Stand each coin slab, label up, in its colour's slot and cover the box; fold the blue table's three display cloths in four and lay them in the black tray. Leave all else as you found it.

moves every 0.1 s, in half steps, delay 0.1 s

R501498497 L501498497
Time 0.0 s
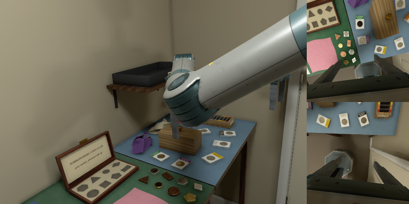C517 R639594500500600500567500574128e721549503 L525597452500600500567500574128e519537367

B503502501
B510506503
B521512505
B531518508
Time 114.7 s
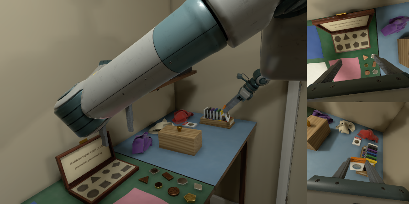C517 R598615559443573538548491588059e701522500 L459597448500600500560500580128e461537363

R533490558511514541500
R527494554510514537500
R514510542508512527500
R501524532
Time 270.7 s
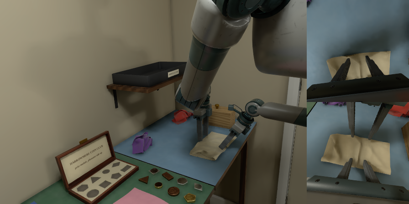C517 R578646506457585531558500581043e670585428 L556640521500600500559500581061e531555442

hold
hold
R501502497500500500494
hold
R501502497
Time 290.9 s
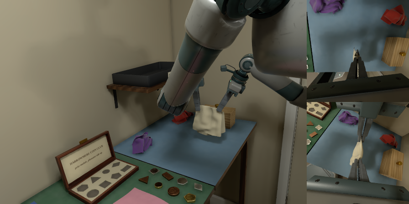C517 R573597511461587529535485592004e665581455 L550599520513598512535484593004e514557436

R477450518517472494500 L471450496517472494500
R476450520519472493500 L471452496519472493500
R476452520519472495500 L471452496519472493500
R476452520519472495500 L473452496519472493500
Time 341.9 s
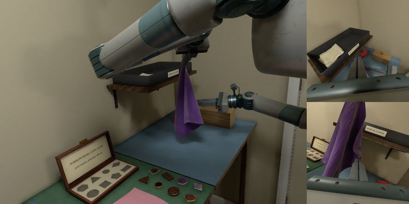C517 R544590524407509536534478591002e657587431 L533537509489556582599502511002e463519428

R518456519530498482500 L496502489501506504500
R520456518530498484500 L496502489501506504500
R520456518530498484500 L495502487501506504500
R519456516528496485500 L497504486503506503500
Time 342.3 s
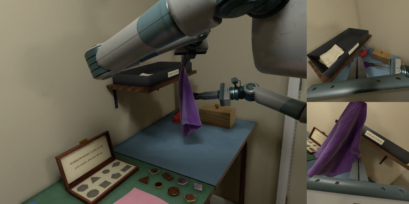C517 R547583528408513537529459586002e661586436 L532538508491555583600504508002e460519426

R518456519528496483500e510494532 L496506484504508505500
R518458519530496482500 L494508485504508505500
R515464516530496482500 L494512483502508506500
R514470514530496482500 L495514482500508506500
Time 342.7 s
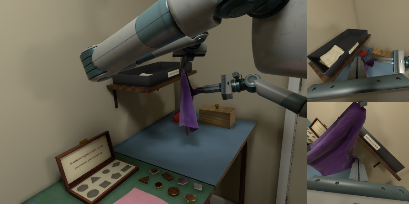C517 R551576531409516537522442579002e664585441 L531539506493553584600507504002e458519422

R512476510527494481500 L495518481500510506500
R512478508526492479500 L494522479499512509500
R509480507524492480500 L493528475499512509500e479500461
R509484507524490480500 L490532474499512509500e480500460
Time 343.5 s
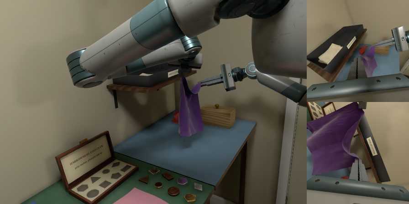C517 R554569535411527536498418557002e672580454 L528549499499553585598516491002e451521410

R509486507524492480500 L489536472502512510500e485504454
R509486507526490479500 L492536473501512508500
R507484508526490479500 L492536473499512509500
R509486507526490477500 L492538473499512509500
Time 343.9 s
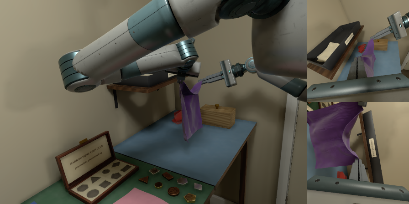C517 R555567536412533536485412544002e674577460 L526555494502552585596522484002e449522402

R509484507524492478500e506482538 L489536472500512511500
R509484507524492480500e505482535 L491536471499510509500
R507486506521492483500 L493530475501510508500
R506490504517494487500 L495522481500508506500
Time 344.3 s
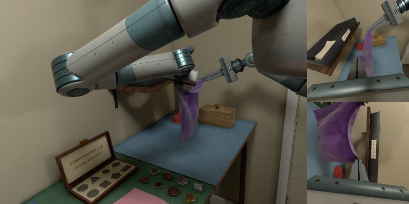C517 R556565538415539536472409530002e677574467 L524562490504553585594527478002e446523395

R505494502510496492500 L498512488
R503496501
hold
hold
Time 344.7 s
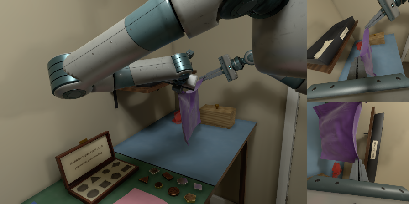C517 R557564539416541537467409524002e678572470 L524564488506553585592529476002e445523391

hold
hold
hold
hold
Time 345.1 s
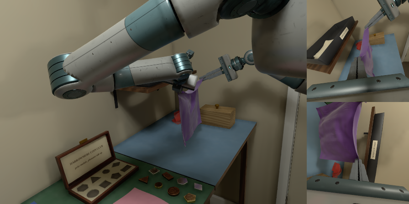C517 R557564539416541537467409524002e678572470 L524564488506553585592529476002e445523391

hold
hold
R501498497
hold
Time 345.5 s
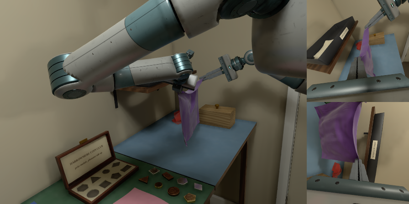C517 R557564539416541537467409525002e678572470 L524564488506553585592529476002e445523391

hold
hold
hold
hold
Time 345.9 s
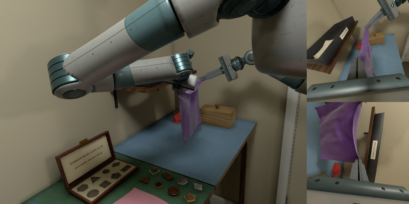C517 R557564539416541537467409525002e678572470 L524564488506553585592529476002e445523391

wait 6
R510506492501502497500 L506506493
R518514486500502496500 L515516488498502501500
R533526479499502492500 L526528477497504503500
R542536475500502489500 L534536472497504503500e513526506
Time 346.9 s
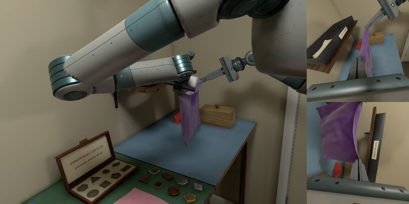C517 R559566537417542537465410525002e679572469 L525566487506553584592529475002e446524391

R549542471499504487500 L539542468497504503500
R551544470499504487500 L541544467494504502500
R551544470499504487500e533502464 L540544465494506502500
R551546470499504485500e532502462 L540546465494506502500
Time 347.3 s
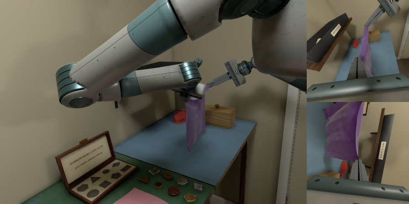C517 R567573533421548539460412526002e685572464 L531573482507556583591530472002e449530391

R550548468497504486500 L543546466494502502500
R549548466495504487500 L544548464494500500500
R549546466495504487500 L547548465493498498500
R549548466495504487500 L548548464492496497500e537550507
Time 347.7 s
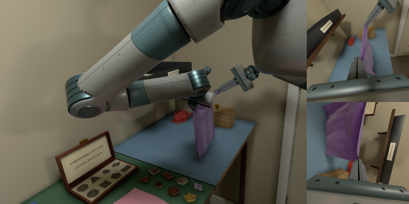C517 R575581527426555539454416529002e691572457 L538581476508558581591530470002e453537392

R549548466494504485500 L548550464490494497500e540552510
R549550466492504486500 L548550462490494497500e541550508
R549548466492504486500 L548548464490494497500e542552503
R549548466493504488500 L548548462492494495500e543548501
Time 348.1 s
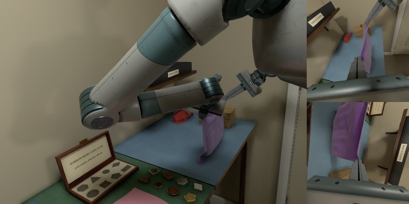C517 R583590522432562539448421533002e697570451 L546590470507562578592527471002e460546392

R548548464493504488500 L550548462492494495500
R548548464494504485500 L548550462492496495500
R548548464494504485500e522496462 L548548464490496497500
R550550464494504485500 L548548464490496497500
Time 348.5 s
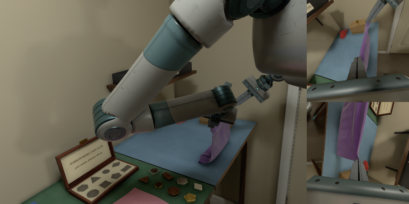C517 R591598516437568537443427538002e703569445 L554599464506566575594522473002e468555392

R551550465493506488500 L548548462490494497500
R549548466493506488500 L548548462492494495500e546542491
R549548466492504486500 L548550462492494495500e546538491
R548548464494504485500 L548550462492496495500e546536491
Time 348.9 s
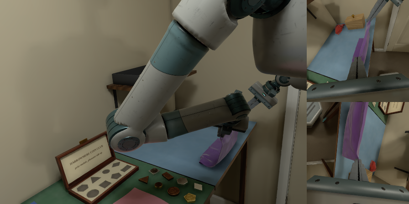C517 R600607510443574536439433542002e707567438 L563607458505570572595519475002e476563390

R548548464494504485500 L548548462492494497500e547536488
R548546464495504487500 L547546465492496497500
R542540471494504490500 L541540467492496497500
R532530477495504491500 L533530474492496497500
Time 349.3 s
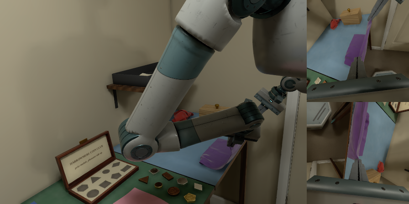C517 R608615504450580534435440546002e710565432 L571616453504573569596516477002e484569388

R520518486 L517518483
L507508491
hold
hold
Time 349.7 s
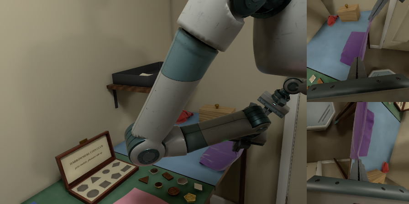C517 R611619502453582533434442548002e712564430 L574619450504575567597514478002e489572387

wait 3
R497498499501500497500 L497498499500498496500
R494496502498500494500 L494496502499494492500
R491494505497500493500 L489496504499490485500
R488494509495500491500 L484494508497488482500
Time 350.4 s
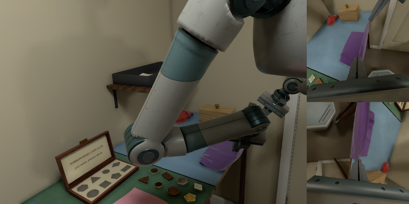C517 R611619502454582533433443548002e711565431 L574619450505575566597512479002e488572386

R488494509494500490500 L483494511497486480500
R487494509494500490500 L481494512497484480500e476488488
R488492509494500490500 L483494511498484477500e478488487
R488492509492500490500 L483494511498484477500e476488483
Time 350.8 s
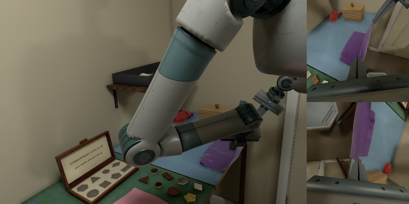C517 R609618504458586530430449550002e708567437 L571618453508575565599501487002e485570384

R488494509492500490500 L483494511498484477500e478488483
R486494508494500490500 L483496511498484477500e480490482
R486496508494500490500 L481498512498484477500e480490482
R486498508494500490500 L483498511498484477500e482490481
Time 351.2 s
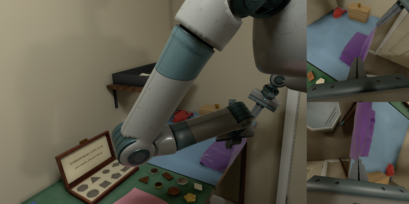C517 R607617506463589526428455552002e703569443 L568617455512575565599487497002e481568381

R487500509492500490500 L483500511498484477500e482490481
R487502509492500490500 L481502512498484477500
R485506510492500490500 L481506512496484478500
R483508513494500490500 L478508515496484478500
